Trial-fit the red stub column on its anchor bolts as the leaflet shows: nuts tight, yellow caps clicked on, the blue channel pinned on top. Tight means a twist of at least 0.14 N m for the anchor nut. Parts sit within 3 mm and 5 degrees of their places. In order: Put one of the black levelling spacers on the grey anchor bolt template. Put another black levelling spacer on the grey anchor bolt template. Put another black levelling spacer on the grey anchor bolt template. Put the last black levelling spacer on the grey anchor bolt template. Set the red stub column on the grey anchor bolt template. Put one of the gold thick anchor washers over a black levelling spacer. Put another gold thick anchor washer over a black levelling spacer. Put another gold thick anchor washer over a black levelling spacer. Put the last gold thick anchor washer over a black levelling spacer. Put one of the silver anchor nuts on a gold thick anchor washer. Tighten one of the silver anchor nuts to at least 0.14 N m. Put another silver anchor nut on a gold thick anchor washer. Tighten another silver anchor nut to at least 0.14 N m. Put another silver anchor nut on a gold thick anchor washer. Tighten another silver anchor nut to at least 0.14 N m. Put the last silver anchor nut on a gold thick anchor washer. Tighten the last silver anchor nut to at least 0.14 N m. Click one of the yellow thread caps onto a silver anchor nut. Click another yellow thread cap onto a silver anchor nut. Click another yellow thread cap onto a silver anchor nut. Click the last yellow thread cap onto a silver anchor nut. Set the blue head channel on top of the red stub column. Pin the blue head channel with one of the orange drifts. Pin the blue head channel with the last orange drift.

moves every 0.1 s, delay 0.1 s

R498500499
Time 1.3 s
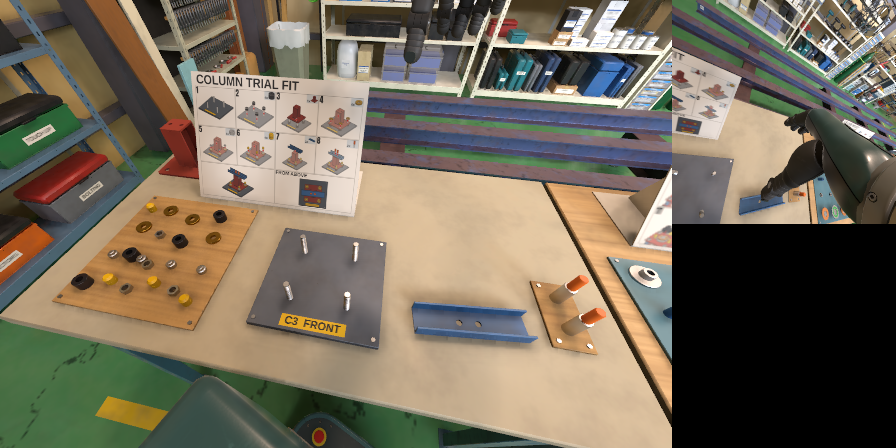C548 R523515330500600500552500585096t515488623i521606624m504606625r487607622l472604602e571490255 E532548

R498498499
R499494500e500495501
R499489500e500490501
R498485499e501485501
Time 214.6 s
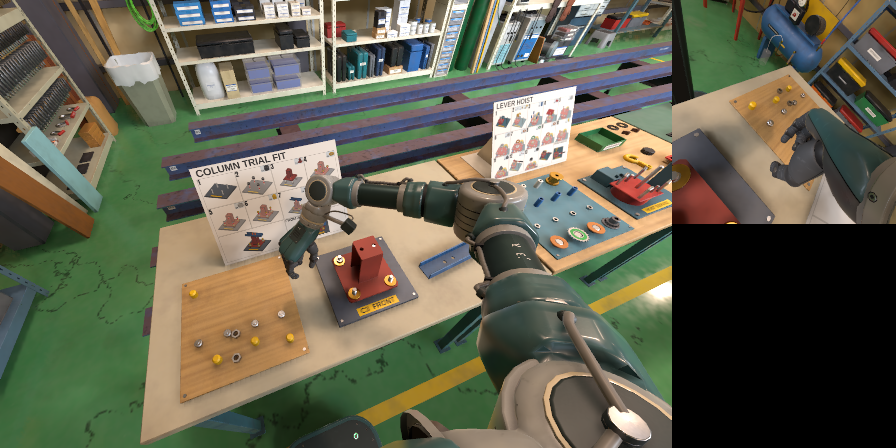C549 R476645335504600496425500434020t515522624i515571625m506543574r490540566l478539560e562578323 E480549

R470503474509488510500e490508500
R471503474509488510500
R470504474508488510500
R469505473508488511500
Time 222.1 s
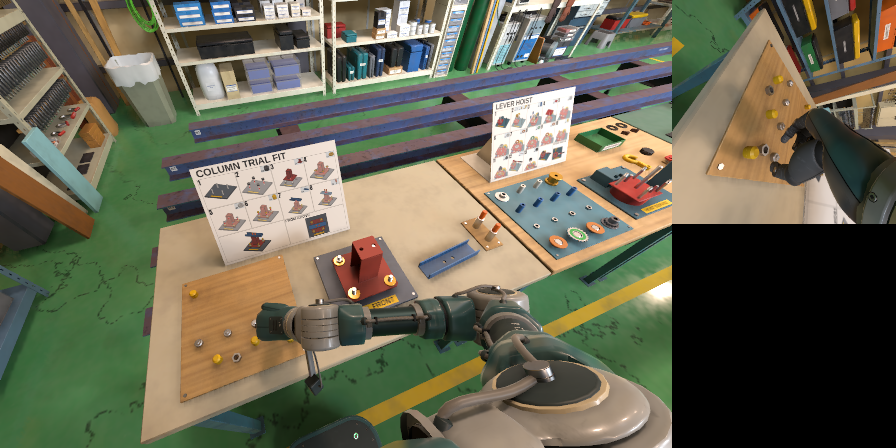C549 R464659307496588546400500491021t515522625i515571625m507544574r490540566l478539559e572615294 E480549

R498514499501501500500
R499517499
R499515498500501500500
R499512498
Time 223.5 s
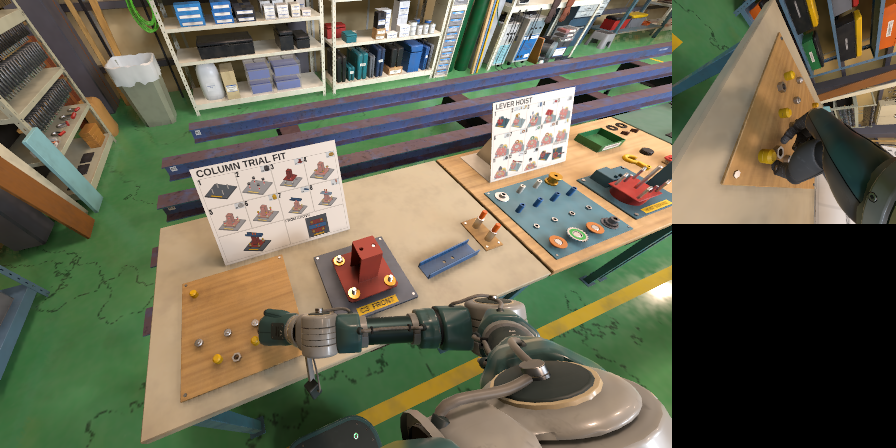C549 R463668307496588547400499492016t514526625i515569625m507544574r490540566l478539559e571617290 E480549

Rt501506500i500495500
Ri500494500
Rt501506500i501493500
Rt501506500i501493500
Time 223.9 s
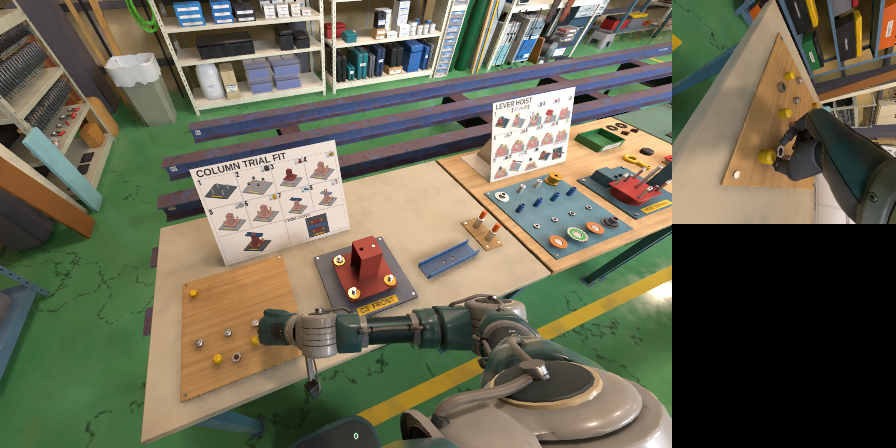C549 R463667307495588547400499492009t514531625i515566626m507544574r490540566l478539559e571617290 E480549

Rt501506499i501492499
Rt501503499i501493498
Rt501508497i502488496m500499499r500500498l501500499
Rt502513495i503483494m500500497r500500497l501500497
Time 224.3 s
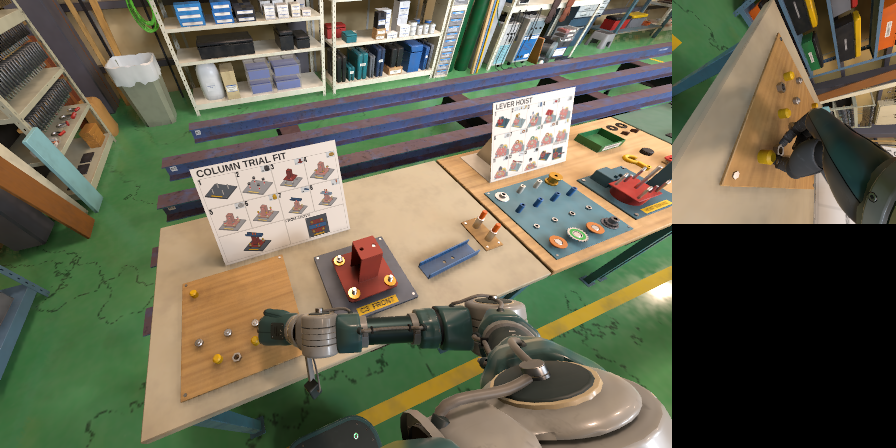C549 R463667307495588547400499492006t515533625i515564626m507544574r490540566l478539559e571617290 E480549

Rt502515495i503483495
Rm500500497r500500497l501500497
Rm500500497r500500497l501501497
Rm500500497
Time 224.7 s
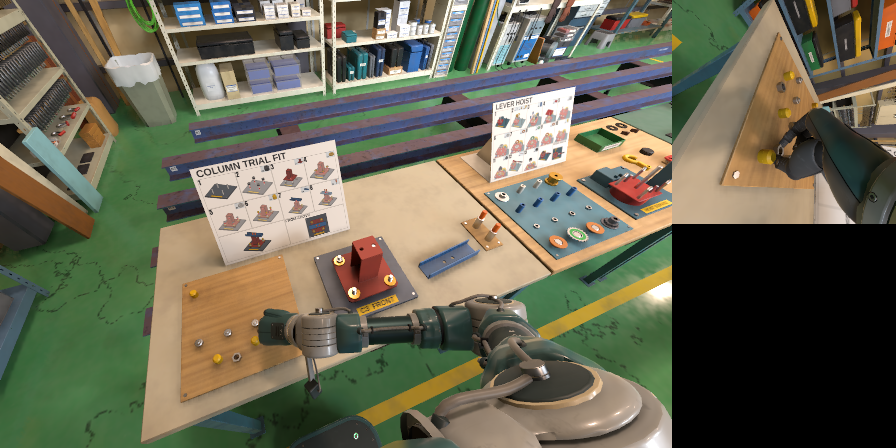C549 R463667307495588547400499492005t515534624i515562626m507544571r490540562l479539556e571617290 E480549

Rm500500497r500500497l500500498
R501499499t501513496i502485495m500500497l500500498
R501492499t501512496i502486495m500500497r500501497l500500498
R505484501500499500500t501510497i502489496m500500497l500501498
R511478504500496500500t501506498i501493498m500500497e514481514
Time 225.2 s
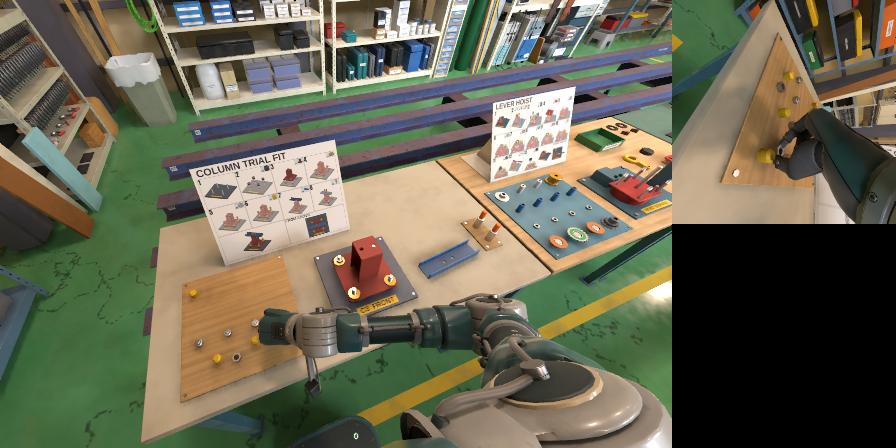C549 R464666307496588547400499492005t515533624i515562626m507544566r490540559l479540553e572617291 E480549

R522476509500493500500t501506499i501495499m499500499r499501500l500501500e526468518
R533475514500489500500t501507499m499500501l500500501
R541477517500486500500m500500502r500501501l500500502
R544480517500484500500t501508498i501492498
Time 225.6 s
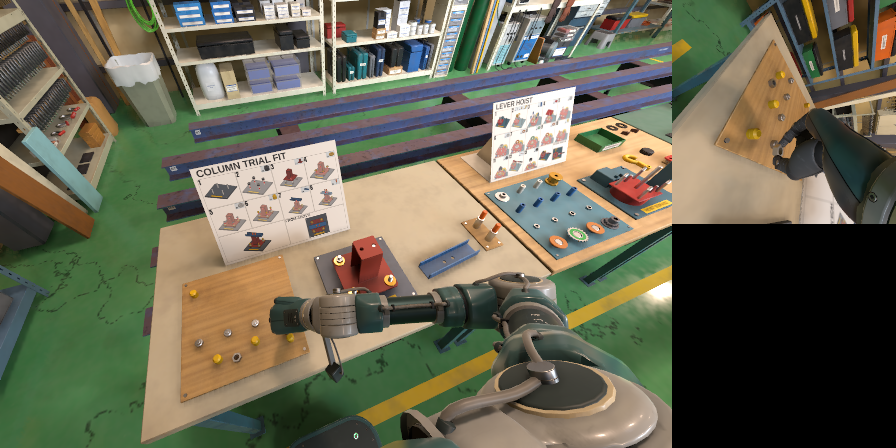C549 R473656311491588546402499482006t515532625i516563626m506544564r490542558l478541552e582604297 E480549

R541483517500485500500t501508497i501491497
R537486516499486500500t501509497i501490497m500500499r500500499l500501499
R535489516499487500500t501511497i502488497r500501498l500501498
R536492516500489500500m500501498
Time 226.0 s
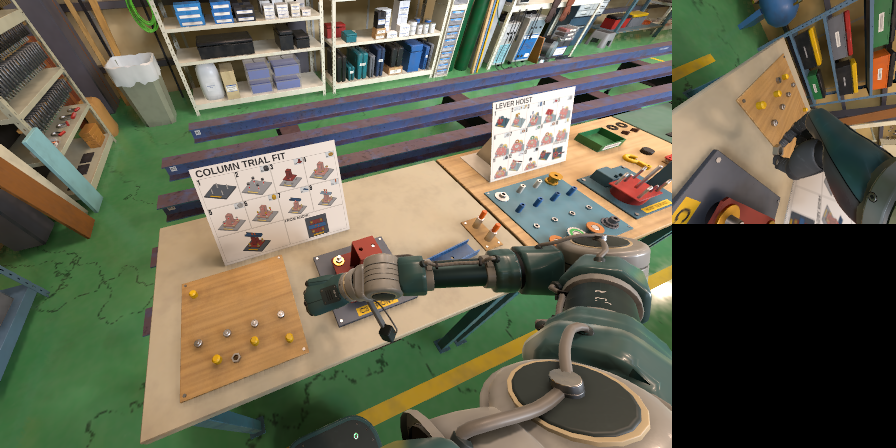C549 R490649318481588543408499460005t515533624i515562626m507544565r490542558l478541553e597580299 E480549

R536494516500490500500
R533499514500490500500i501489496
R528509511500492500500
R520513508500494500500t501509497i501491497m500500499r499500499l500500499
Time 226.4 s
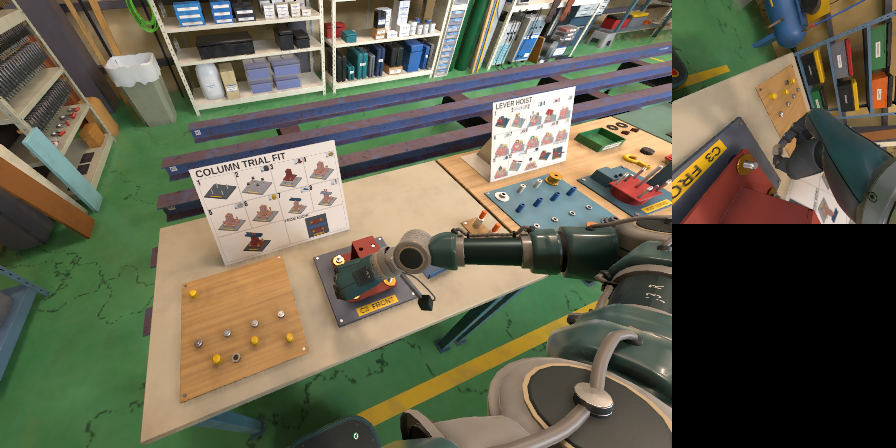C549 R505647325474588540416499446006t515533625i516562626m507545564r490543557l478542552e605568294 E480549

Rt501506498i501494498m499500500l501500500
R501502500t501505499i501495499m500499502r500499501l501499501
R499500498t501506499m500499503r500499503l501499502
Rm500499503l500499502
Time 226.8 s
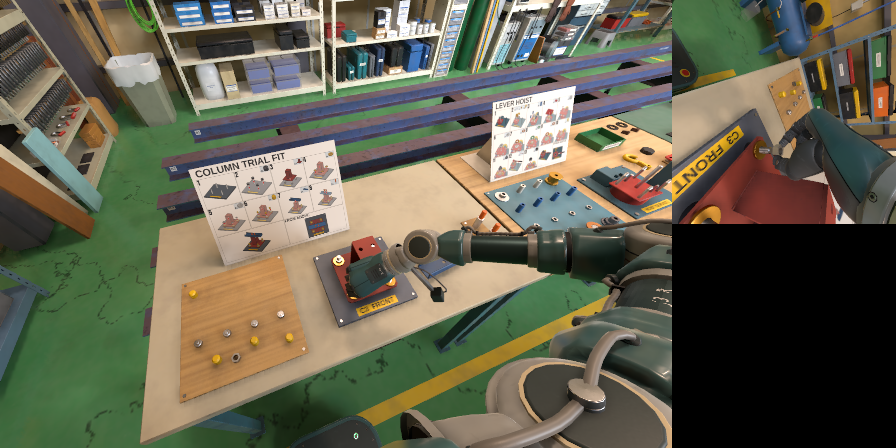C549 R511650328471588538419499442006t515532624i516562626m506545564r490543556l478541551e606568293 E480549

Rl500500502
hold
R499500499
hold
R499500498
R499500498
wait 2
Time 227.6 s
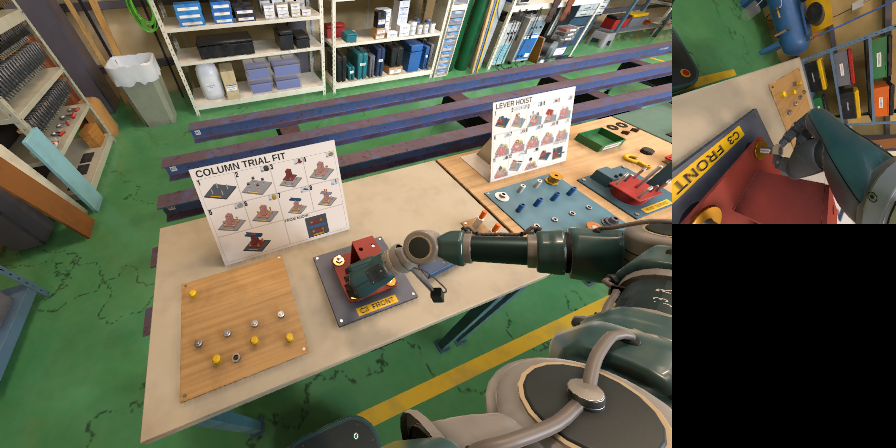C549 R511651328472588538419499442006t515533625i516563626m506544566r490542559l478541554e606568293 E480549

R499501499
R499502499
R499503499499500500500
R499504499
R499505499
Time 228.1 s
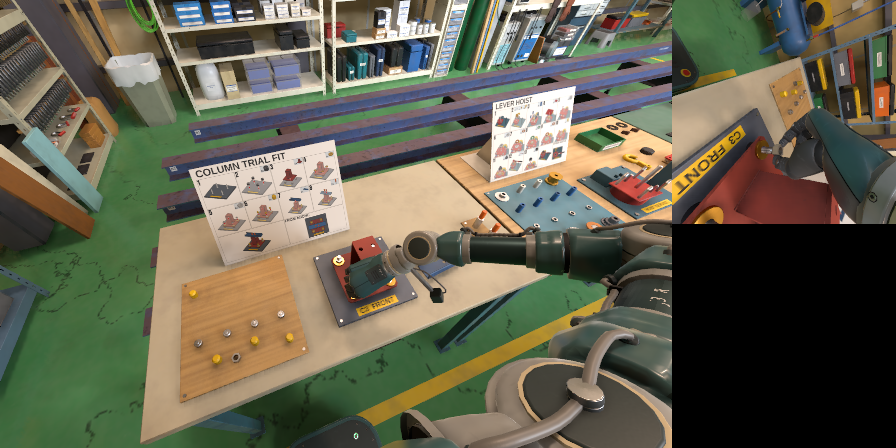C549 R511652328472588537419499442006t515533625i516563626m506544566r490542559l478541554e606569293 E480549

R499506499
R499508498
R499511498
R500508498
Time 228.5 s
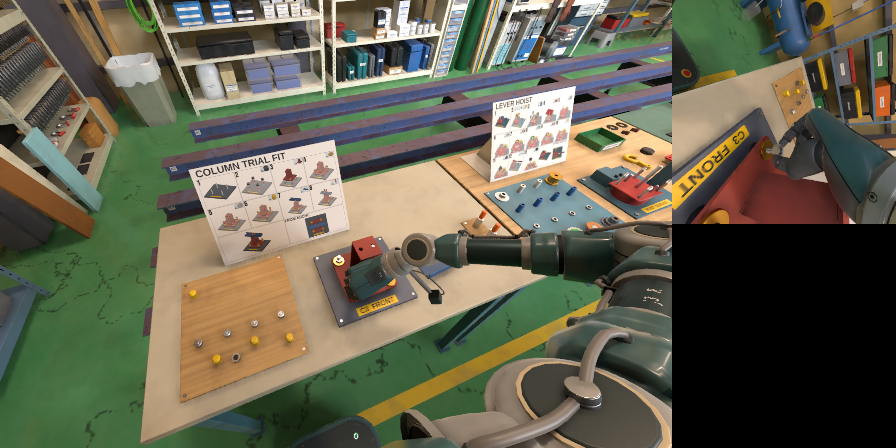C549 R511655328471588537419498442006t515533625i516563626m506544566r490542559l478541554e605570294 E480549

hold
Rt501507498i501492498m500500501r500500501
Rt501508498
R499500499500501500500t501509497i501490497m500501499r500500499l501500499
R499501498500506499500t502510497i501489497m500501498r500501497l501501498
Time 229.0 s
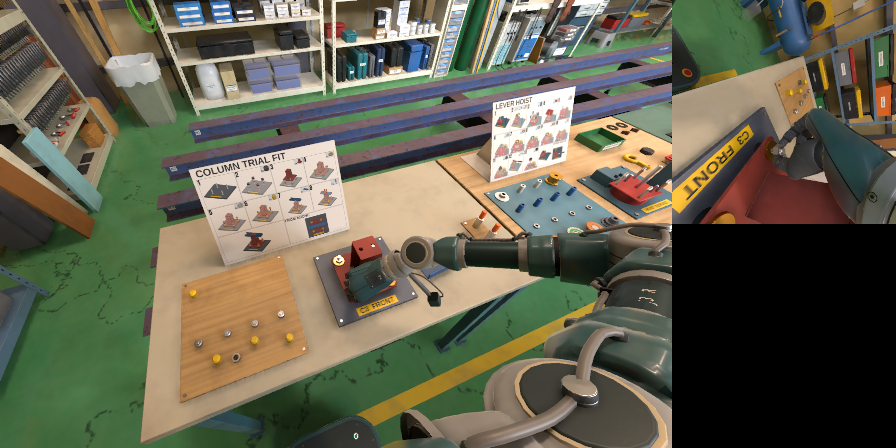C549 R511657328471588537419498442005t515533625i516563626m506544567r490542560l478541554e604571294 E480549

R498501498501513499500t502511497i502488497m500500497
R498500498501516499500m500500497r500501498l500501498
R498500498500517499500
R498501498500517499500m500501499r500500499
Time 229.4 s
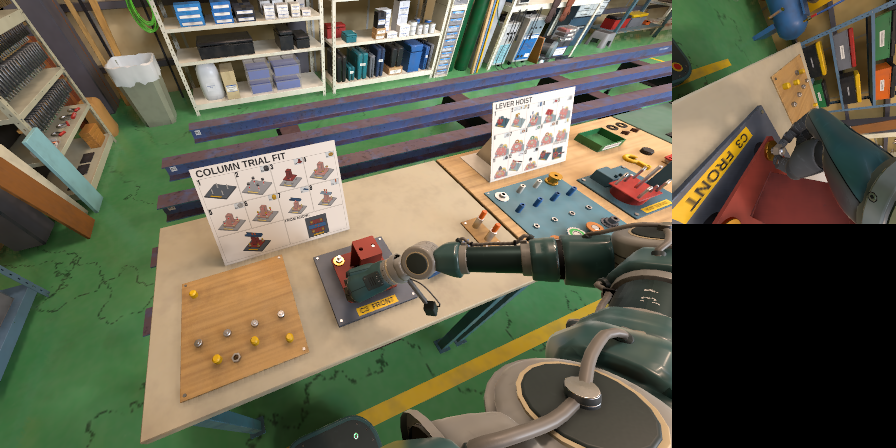C549 R511657328478588542411499455005t515533624i516562626m507544564r490543557l479542552e605570294 E480549

R498500497500516500500e503509491
R498500497500516500500
R498501498500516500500
R497501498501520500500
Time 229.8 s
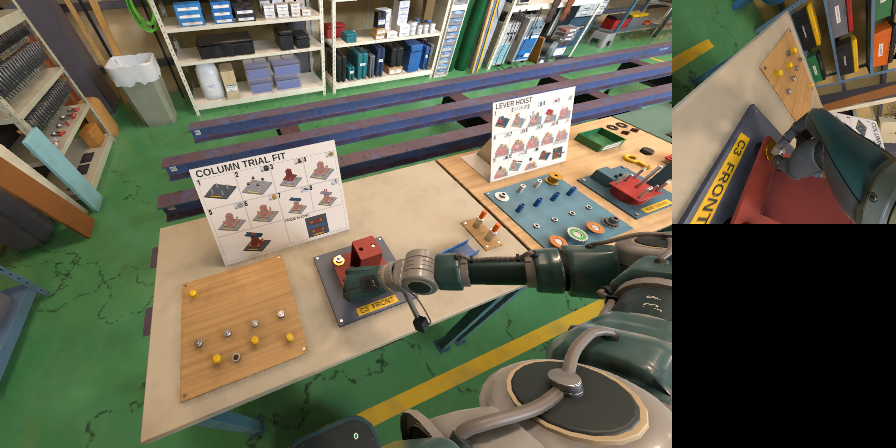C549 R511657328489589545403500478006t514533625i516562626m507545563r490543556l478542551e606573291 E480549

R497501498501526499500
R497500499501524500500
hold
R499500499500504500500
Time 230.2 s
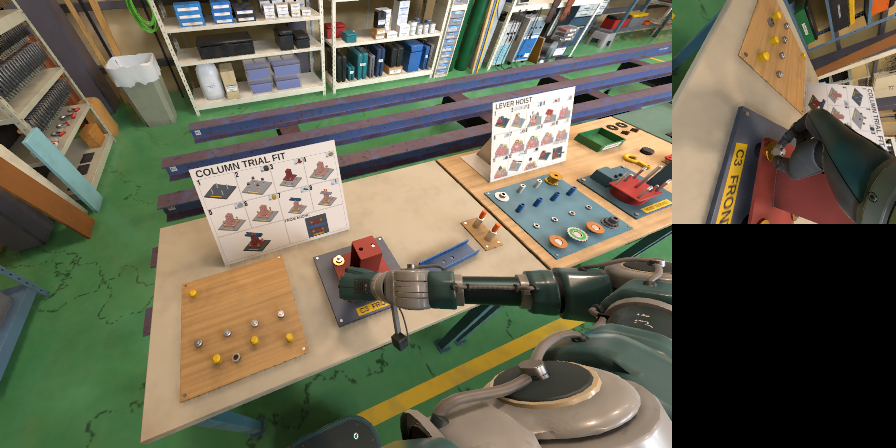C549 R510657328504588547400500510006t514533625i516562626m507545563r490543556l478542551e606582286 E480549

R500500499
hold
Rt502506498i500495498
Rt499500500i500499500
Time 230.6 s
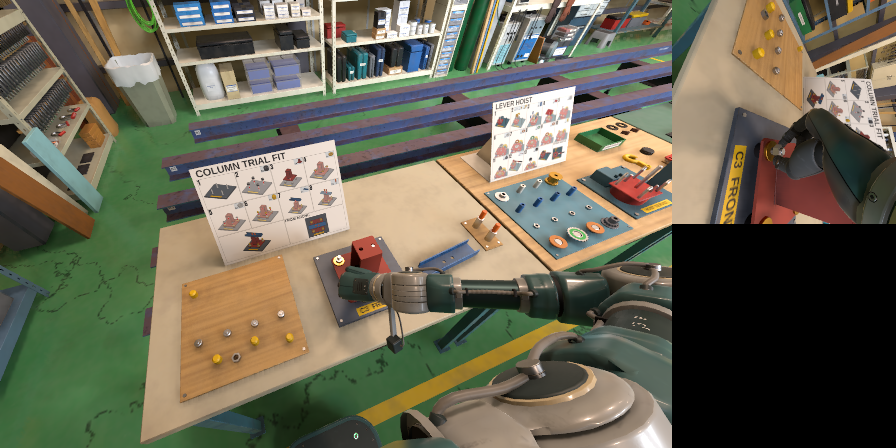C549 R510657328506588546401500513006t514533625i516562626m507545563r490543556l478542551e606583286 E480549

Rt500499500i500501500
Rt500498500i500501500
Rt500498500i500502500
Rt500497500i500502500
Rt501493500i500507499m500498503r500499502l501498502
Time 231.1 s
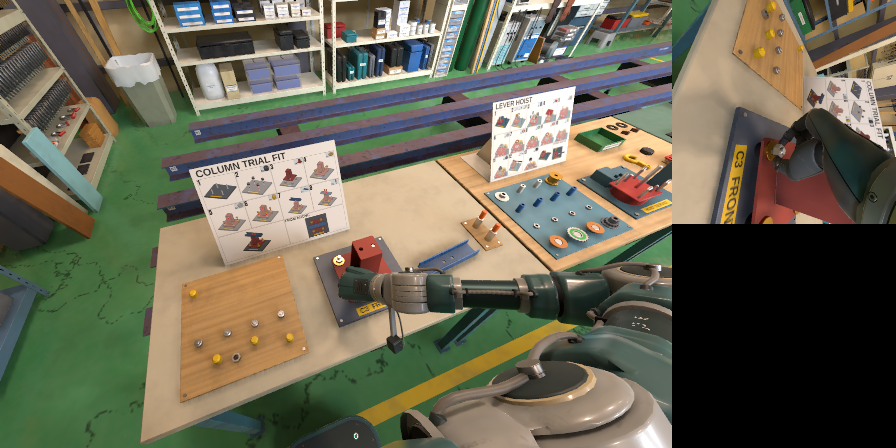C549 R510657328506588546401500513010t514530625i516565626m507545563r490543556l478542551e606583286 E480549

Rt501493500m500499503r500497504l501498503
Rm500498508r500498506l501498506
Ri499501500m500499507r500499504
Rm500500506l500499503
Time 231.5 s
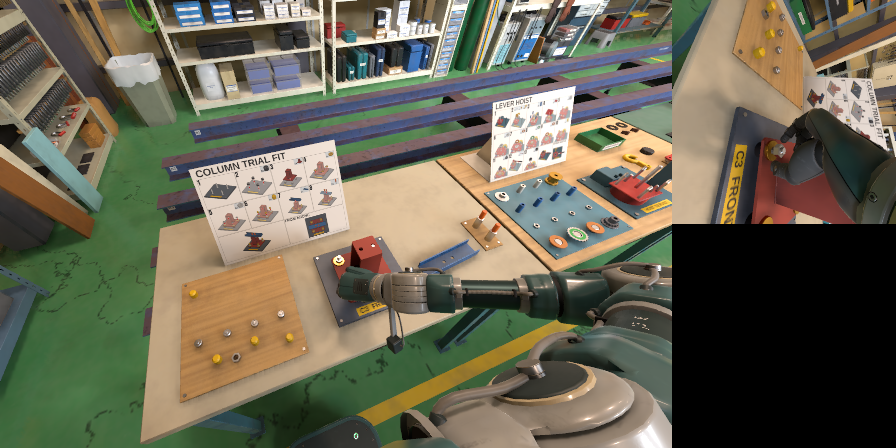C549 R510657328506588546401500513019t515523625i516571625m507543569r490540561l479539556e606583286 E480549

Rm500501503r500500502l500500502
R503500494r500500502l500500502
R511502485m500500501r500500502
R514502485r500500502
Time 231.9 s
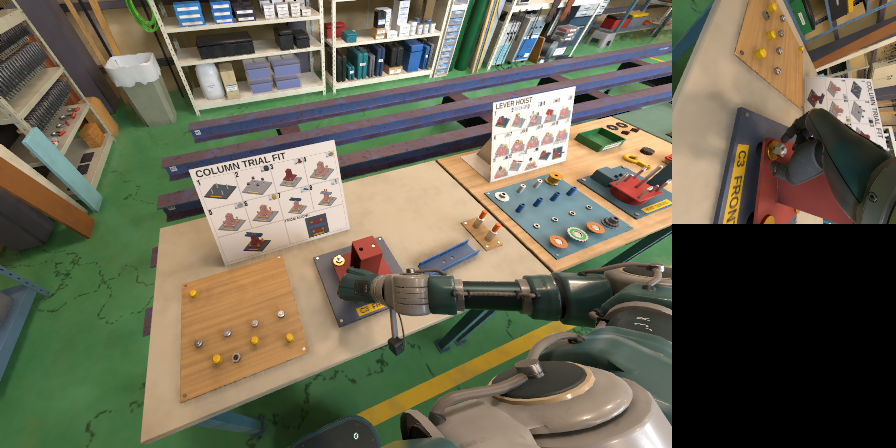C549 R512657326506588546401500513019t515523625i515571625m507543573r490540564l479539559e606582285 E480549

R508501496
R501500507i500497500
R498500513
R500500516i499496499
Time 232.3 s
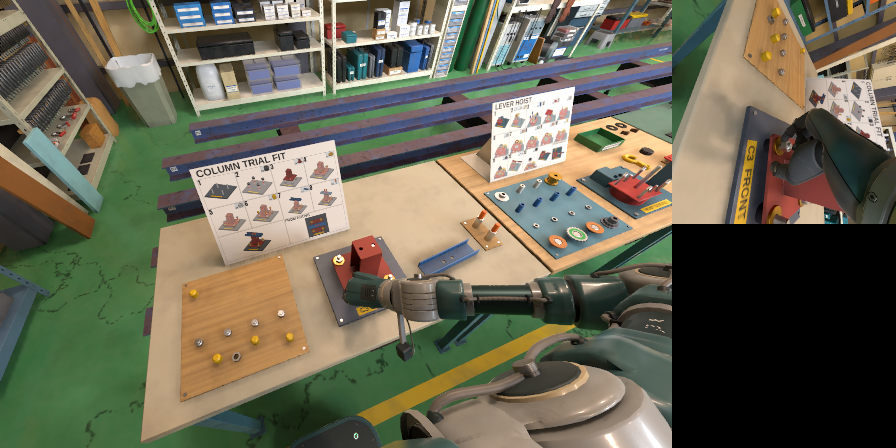C549 R514657325505589546401499512020t515523625i516573626m507543574r490540566l479539559e608579284 E480549

R506500517i499495499
R509500513i500492499
R507500508i501491499
R493500506t500501500i501491499
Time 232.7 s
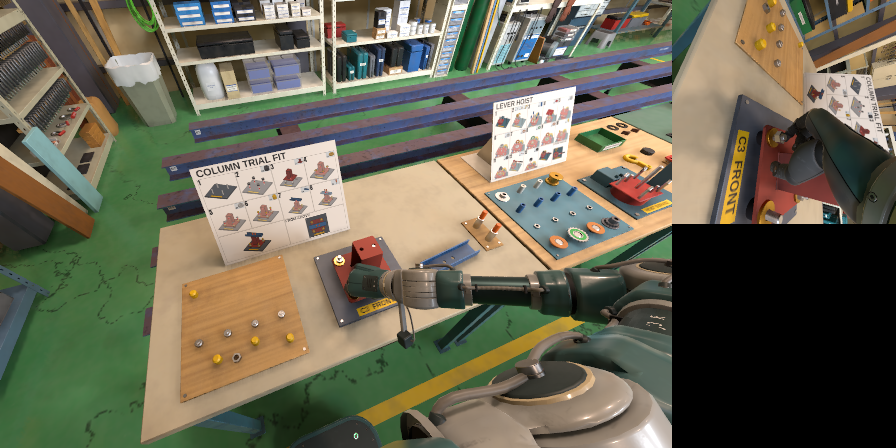C549 R516657330505589546401499513021t515523625i514574626m507543574r490540566l479539559e608578284 E480549

R473501509i501492499
R467501506i500496499l499500501
R479500497i500502500
R494499489i500504501
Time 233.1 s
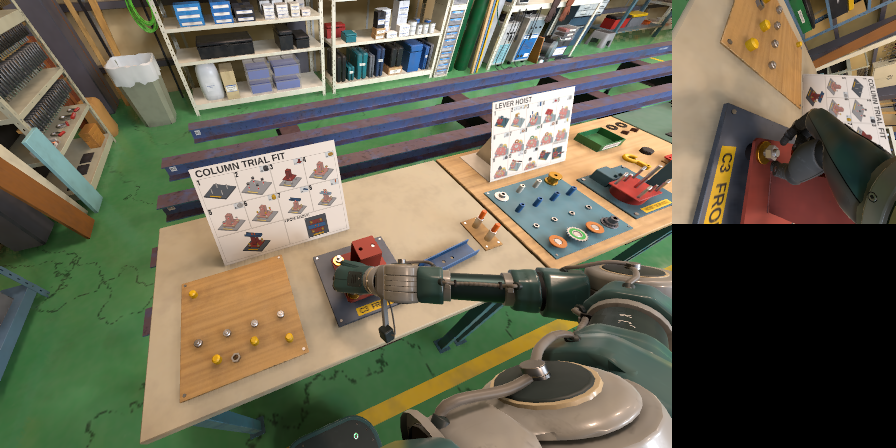C549 R506658333506588546401500513016t515523625i515566625m507543574r490540566l478539560e603586288 E480549

R501499485
R499499484l501500500
R494499484t505502500
R491499486t506504499
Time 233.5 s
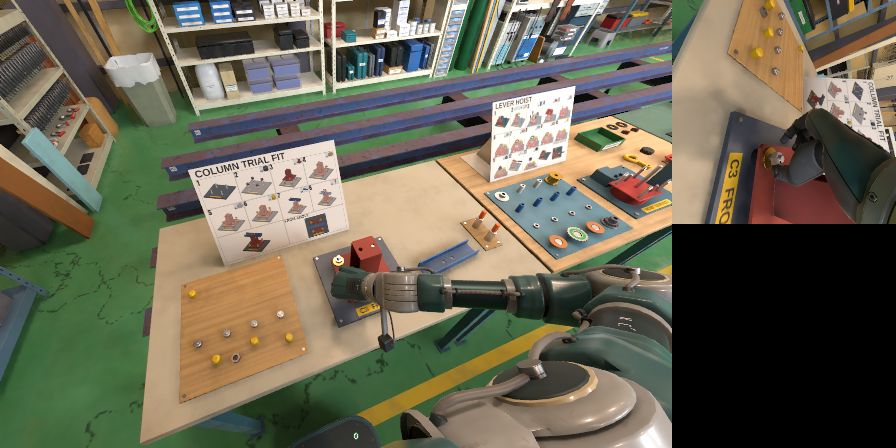C549 R506658328506588547401500513023t511519625i515570626m507543574r490540566l479539560e603587287 E480549

R491499488t506507499
R505500491t504510498
R527500492t502509498
R533500495t499502500
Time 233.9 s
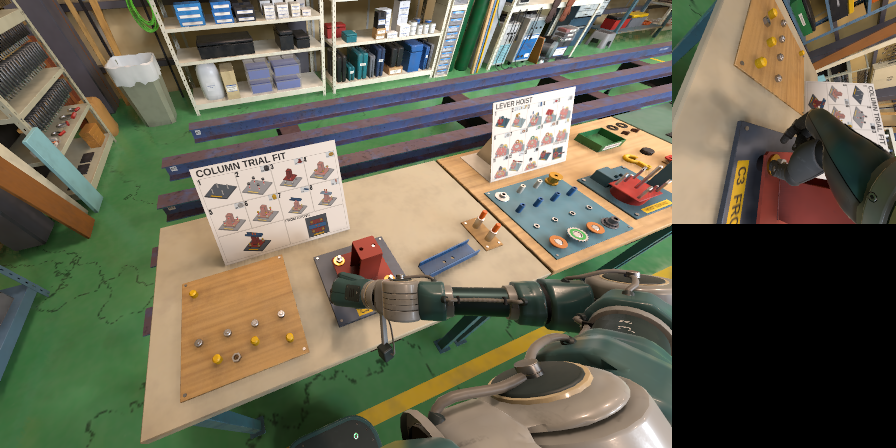C549 R508658324506588546401500513017t518525624i515570626m507543574r490540566l479539560e604588286 E480549

R519500501t498498501
R504500508t497497501
R498500513
R500500515i499497499
